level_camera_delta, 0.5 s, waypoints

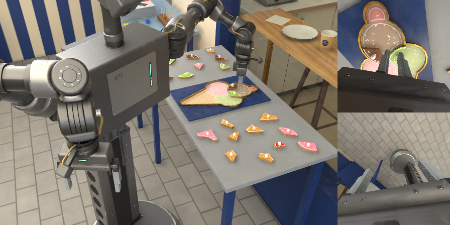R -199 660 584, 0 100 0, -100 0 7, 110. L 343 1019 1571, 0 100 0, -24 0 -97, 20. Base. Camera 1945, -2 61 80, 100 3 0

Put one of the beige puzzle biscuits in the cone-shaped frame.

R500500500 L557500377500413500500 B500500500
